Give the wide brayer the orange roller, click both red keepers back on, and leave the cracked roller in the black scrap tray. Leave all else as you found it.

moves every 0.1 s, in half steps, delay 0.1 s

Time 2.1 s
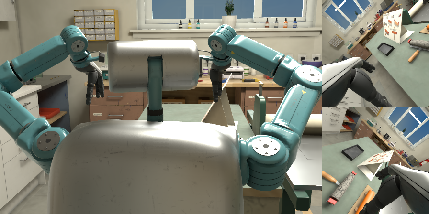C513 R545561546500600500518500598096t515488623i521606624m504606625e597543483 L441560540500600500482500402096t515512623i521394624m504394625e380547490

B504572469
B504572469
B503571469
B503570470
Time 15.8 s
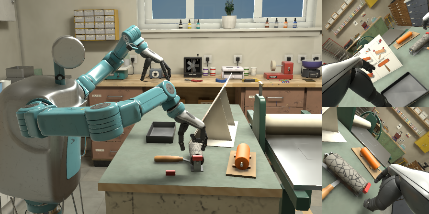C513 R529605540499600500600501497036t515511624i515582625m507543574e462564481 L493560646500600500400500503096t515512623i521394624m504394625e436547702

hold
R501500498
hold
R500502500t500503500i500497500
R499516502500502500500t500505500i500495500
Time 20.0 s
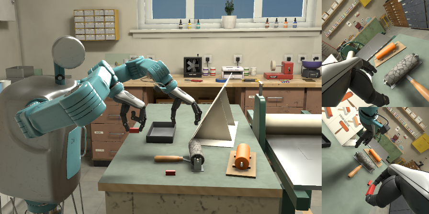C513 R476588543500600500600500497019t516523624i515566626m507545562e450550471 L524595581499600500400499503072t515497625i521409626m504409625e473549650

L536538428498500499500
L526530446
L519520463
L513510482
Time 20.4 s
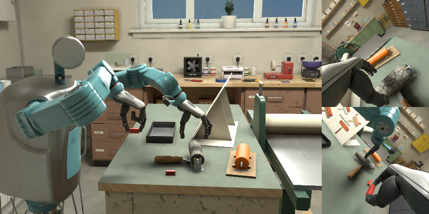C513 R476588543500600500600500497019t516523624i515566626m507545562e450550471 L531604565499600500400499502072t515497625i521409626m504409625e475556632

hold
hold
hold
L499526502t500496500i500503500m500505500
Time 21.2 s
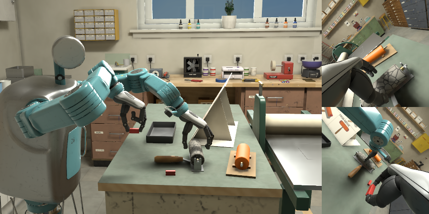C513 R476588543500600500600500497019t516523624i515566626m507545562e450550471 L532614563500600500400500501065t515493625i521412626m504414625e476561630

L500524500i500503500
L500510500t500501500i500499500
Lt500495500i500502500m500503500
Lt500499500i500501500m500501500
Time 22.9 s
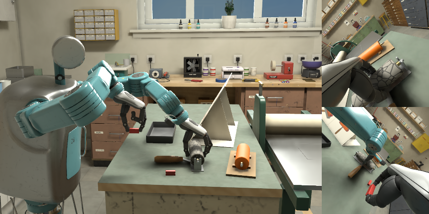C513 R476588543500600500600500497019t516523624i515566626m507545562e450550471 L533620563500600500400500501047t515487625i521426626m504424625e476564630

Lt501481497i500512497m500505499
Lt501475495i500517496m500508498
L500498500t501477495
L500490500t501476495i499518496m500509498
L500478500
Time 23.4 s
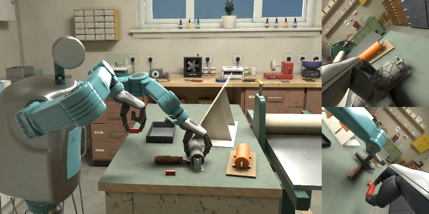C513 R476588543500600500600500497019t516523624i515566626m507545562e450550471 L532620563500600500400500501042t515483624i522427625m504426625e476564630

L500456500t502476495
L500442500
L500438500e493468499
L500448500e493472499
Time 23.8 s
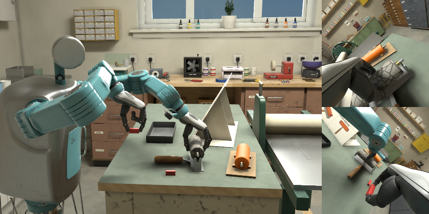C513 R476588543500600500600500497019t516523624i515566626m507545562e450550471 L532613563500600500400500501042t515484624i521428626m504426625e476561630

R500500500 L500468500e496484499
L500488500e497492500
hold
hold
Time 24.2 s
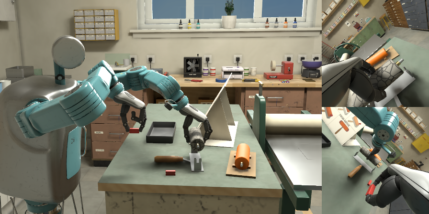C513 R477588543500600500600500497019t516523624i515566626m507545562e450550471 L533606563500600500400500501042t515484624i521428626m504426625e475557630

L496480505
L493466515
L484472539
L476490564500502500500
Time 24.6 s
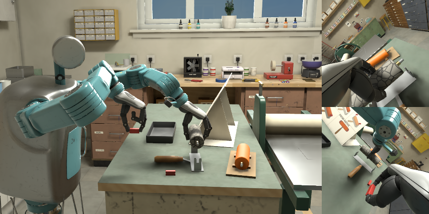C513 R477588543500600500600500497019t516523624i515566626m507545562e450550471 L532603564500600500400500501042t515484624i521428626m504426625e475555631

L470502583500504500500e498492597
L464508593e490492606
L460510598500502500500e483498607
L462510599499502502500e476500604
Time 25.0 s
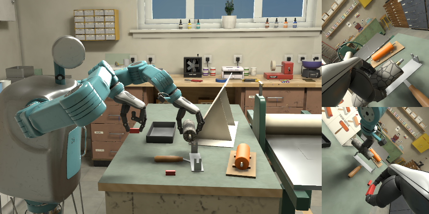C513 R477588543500600500600500497019t516523624i515566626m507545562e450550471 L526602581501600500400501503042t515484624i521428626m504426625e474553650

L462510599500504503500e469502600
L460510598e462506599
L460510598502502501500e456508594
L462510599502502501500e448514593
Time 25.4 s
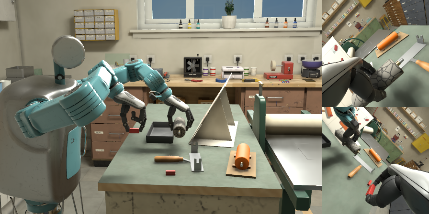C513 R476588543500600500600500497019t516523624i515566626m507545562e449550471 L518605602501600500400501505042t515484624i521428626m504427625e468554673

L463510598502504501500e441516589
L463508598e432518587
L462510599500502500500e424526585
L463510598500502503500e420528577
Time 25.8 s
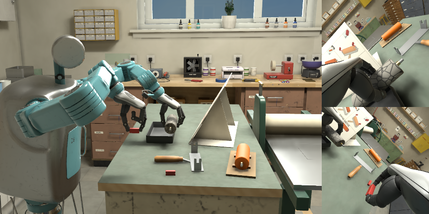C513 R476588543500600500600500497019t516523624i515566626m507545562e449550471 L509608623501600500400501508042t515484624i521428626m504427625e455558692

L465508589500502503500e421526564
L469506576502502501500e427520551
L476506558
L485504542500502500500
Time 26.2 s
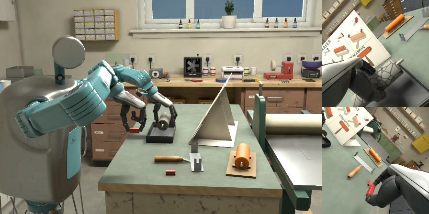C513 R477588543500600500600500497019t516523624i515566626m507545562e449550471 L502610642500600500400500509042t515484624i521428626m504427625e438563706

L493502520
L498498506
L500496500502500501500
L500496500
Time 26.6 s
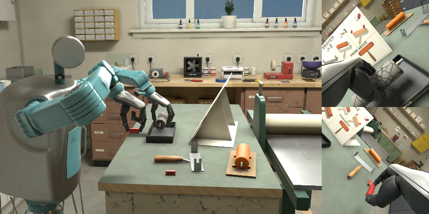C513 R476588543500600500600500497019t516523624i515566626m507545562e449550471 L500611647500600499401501510042t515484624i521428626m504427625e432566710

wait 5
L498496499
hold
hold
hold
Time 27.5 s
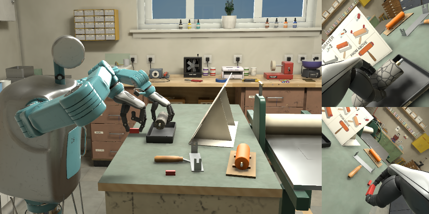C513 R476588543500600500600500497019t516523624i515566626m507545562e450550471 L500611647500600500401500510042t515484624i521428626m504427625e432565709

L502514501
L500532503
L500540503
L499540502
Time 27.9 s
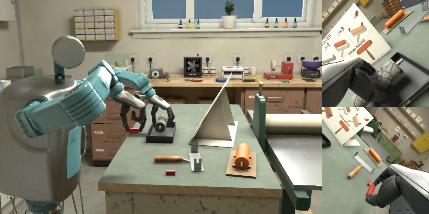C513 R477588543500600500600500497019t516523624i515566626m507545562e449550471 L500615647500600500401500510042t515484624i521428626m504427625e432567710

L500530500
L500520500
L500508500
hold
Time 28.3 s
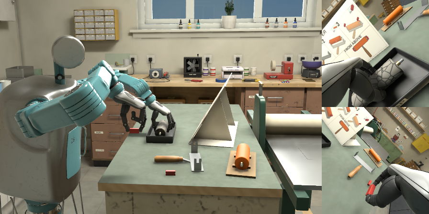C513 R477588543500600500600500497019t516523624i515566626m507545562e449550471 L500622647500600500401500510039t516483624i521429625m504427625e433569710

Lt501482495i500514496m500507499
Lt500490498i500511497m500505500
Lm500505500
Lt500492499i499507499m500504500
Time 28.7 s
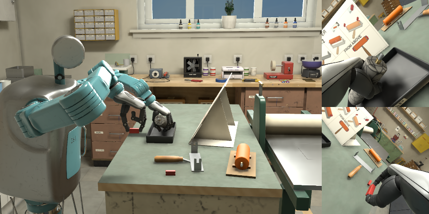C513 R476588543500600500600500497019t516523624i515566626m507545562e449550471 L500621647500600500401500510009t516464621i521444622m504437623e433569710

Lt500489498i499507499m500504500
L500502500t500491498i500506499m500502500
L500506500t501496499i500503499m500499500
L500508500t501500499i500501499m500497500
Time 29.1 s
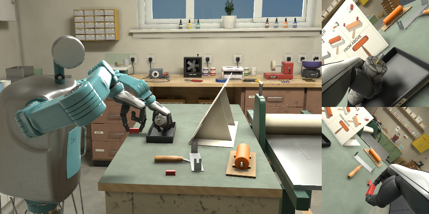C513 R476588543500600500600500497019t516523624i515566626m507545562e449550471 L500622647500600500401500510009t515466622i521443623m504441623e433569710

L502508501t501501499i500499499m500496500
L502508501t500501499i500499499m500496500
Lt500501500i500498500m500496500
Lt500506501i500492501m500493501
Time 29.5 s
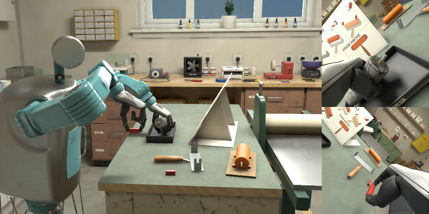C513 R476588543500600500600500497019t516523624i515566626m507545562e449550471 L500624647500600500401500510015t516469622i521441622m504437623e433570710

Lt500516502i500482502m500487501
Lt499524502i500473502m500483502
L500496500t499524501i500475501
Lt499517500m500489501
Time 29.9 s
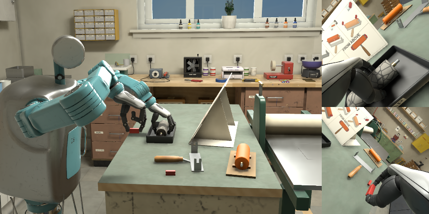C513 R476588543500600500600500497019t516523624i515566626m507545562e450550471 L500624648500600500400500510052t515487624i521419625m504423625e433570710

Lt500501500i500499500m500490500
Lt500494500i500506500m500491500
Lt500495501i500504501m500496500
Lt501488500i500508501m500504500
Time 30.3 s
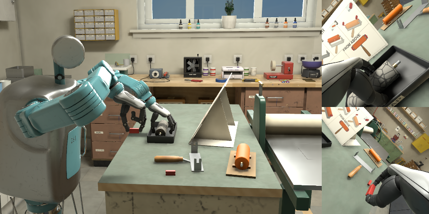C513 R476588543500600500600500497019t516523624i515566626m507545562e450550471 L500623647500600500400500510064t515493624i521414625m504415625e433570710

Lt501481499i500512500m500508499
Lt501482498i500512499m500508499
Lt500506500i500497500m500498501
Lt499513500i500493500m500495501
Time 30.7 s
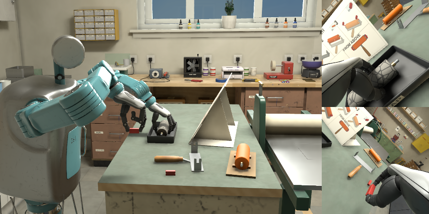C513 R476588543500600500600500497019t516523624i515566626m507545562e449550471 L500623647500600500401500510042t516479624i521423625m504422624e433570710

L500498500t499514500i500492500m500494501
Lt500506500i500497500m500498500
Lt500501500
L500492500t500501500i500497500m500497500
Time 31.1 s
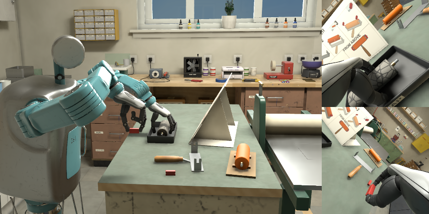C513 R476588543500600500600500497019t516523624i515566626m507545562e449550471 L500623647500600500401500510062t515492624i521415625m504416626e433569710

L500468500t500502500
L500442500t500502500
L501418498
Re498500499 L504414490e508466491
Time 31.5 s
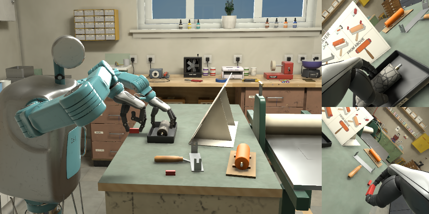C513 R476588543500600500600500497019t516523624i515566626m507545562e449550471 L500615648500600500401500510065t515493624i521413625m504413626e432568710

L509432468500498497500e529464482
L519458445500496494500e547462467
L528478419501494493500e574464448
L534488400499492492500e587468433
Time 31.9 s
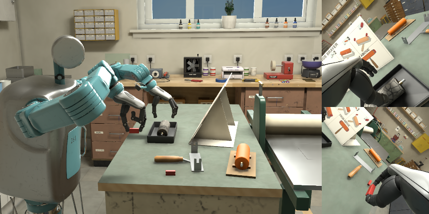C513 R476588543500600500600500497019t516523624i515566626m507545562e449550471 L503602639503600500400503508066t515494624i521413625m504413626e438561706

L535494393499492492500e588470420
L534496394499492492500e580472414
L533496401498492490500e569476411
L529496411498494490500
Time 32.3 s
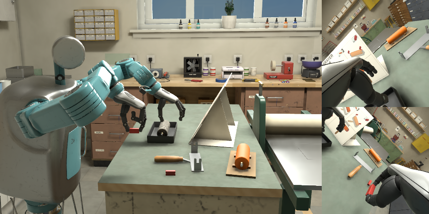C513 R476588543500600500600500497019t516523624i515566626m507545562e450550471 L511600617509600500400509502066t515494624i521413625m504413626e456554689

L522496435499496492500
L514498456500496494500
L507500480
hold
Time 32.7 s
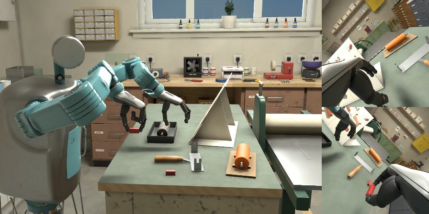C513 R476588543500600500600500497019t516523624i515566626m507545562e450550471 L515600604513599500401513498066t515494624i521413625m504413626e465551676

hold
hold
hold
B500501498
B501506488
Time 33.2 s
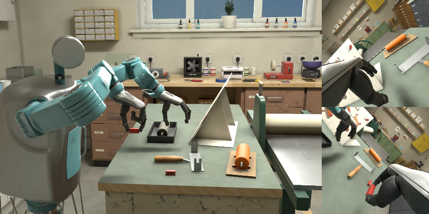C513 R476588543500600500600500497019t516523624i515566626m507545562e450550471 L515600604514599500401514498066t515494624i521413625m504413626e466551675

B502515471
B504523455
B506529444
B506533438
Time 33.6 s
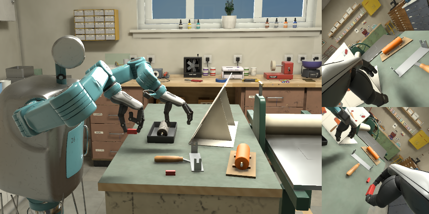C513 R475588541500600500600500491019t516523624i515566626m507545562e441550471 L517600600514599499401514504066t515494624i521413625m504413626e474551673

B506533438
B506529444
B504523456
B502514471
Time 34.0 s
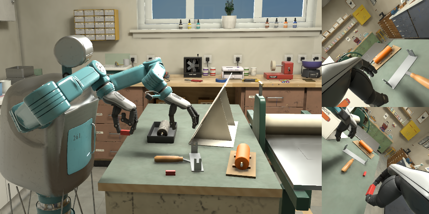C513 R469588537500600500596500471019t516523624i515566626m507545562e424550474 L522600586513599496404514524066t515494624i521413625m504413626e493551667

B501505488
hold
hold
hold
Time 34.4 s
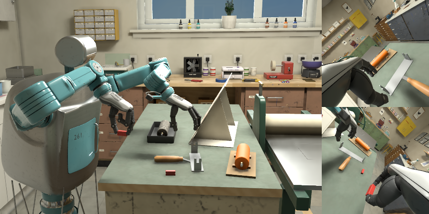C513 R467588536500600500594500466019t516523624i515566626m507545562e418550476 L523600581513599496405514530066t515494624i521413625m504413626e498551664

hold
hold
L523502488
L548506478
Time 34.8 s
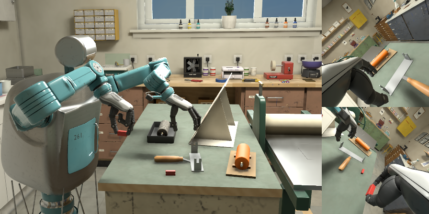C513 R467588536500600500594500466019t516523624i515566626m507545562e419550475 L523600581513599496405514529066t515494624i521413625m504413626e498551664

L573508465500498497500
L588510457e509516453
L596510454500498497500e507514443
L599512453500496497500e505520436
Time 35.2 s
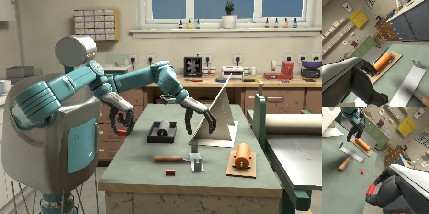C513 R467588536500600500594500466019t516523624i515566626m507545562e419550476 L537601574513599496405514529066t515494624i521413625m504413626e500554657

L599510453498496496500e503524429
L596510454e499524422
L591510457498498496500e493526420
L582508460e487528414
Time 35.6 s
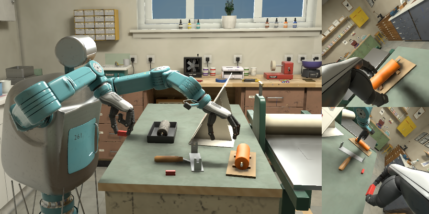C513 R467588536500600500594500466019t516523624i515566626m507545562e419550476 L560604563514599496405515526066t515494624i521413625m504413626e500559641

L563506470498498496500
L542504479
L523502488
hold
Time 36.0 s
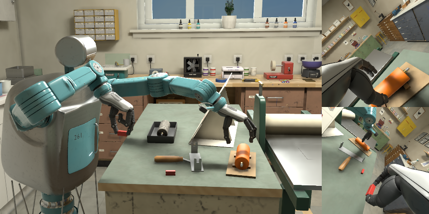C513 R467588536500600500594500466019t516523624i515566626m507545562e419550476 L572605558516599496405516525066t515494624i521413625m504413626e497564625

L503500500500500497500
L500500500
hold
L501504498t500497500i500503500m500503500
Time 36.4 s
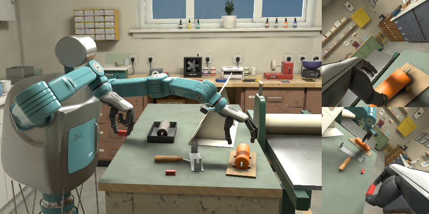C513 R467588536500600500594500466019t516523624i515566626m507545562e419550476 L573605558517598496405517525066t515494624i521413625m504413626e497565624

L504530498t500496500i500502500m500501500
L507560495500502500500t501489500i500507500m500503499
L510570495t500497500i500501500m500501500
L511560496t500501500i500501500m500501500
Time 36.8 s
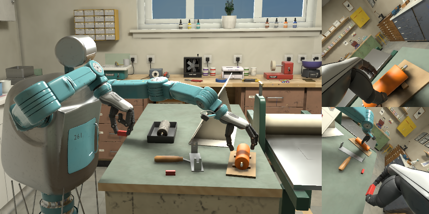C513 R467588536500600500594500466019t516523624i515566626m507545562e419550476 L574612557517598496405517526059t515489624i521416625m504415625e497568623

L507540498
L503522500
L503510500
hold
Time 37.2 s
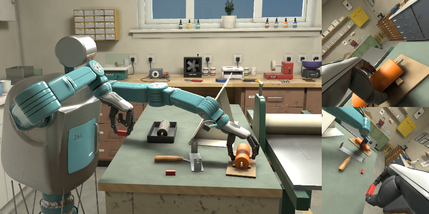C513 R467588536500600500594500466019t516523624i515566626m507545562e419550476 L575621557517598496405517526059t515490624i521417625m504416625e496574621

hold
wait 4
L502500501
hold
hold
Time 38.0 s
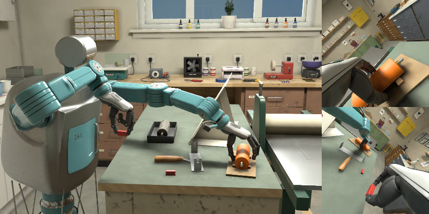C513 R467588536500600500594500466019t516523624i515566626m507545562e419550476 L576621557517598496405518526059t515490624i521417625m504416625e496574620

hold
Lt500495500i500505500m500505500
hold
Lt500495500i500505500m500505500
Lt500496500i500505500m500505500
Lt500501500i500505500m500505500
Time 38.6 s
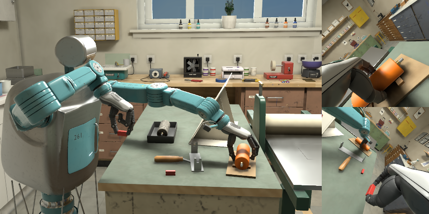C513 R467588536500600500594500466019t516523624i515566626m507545562e419550476 L575621557517598496405518526050t515486624i521421625m504420625e496574620

Li500505500m500505500
Li500505500m500505500
Li500505500m500505500
Li500500499m500505500
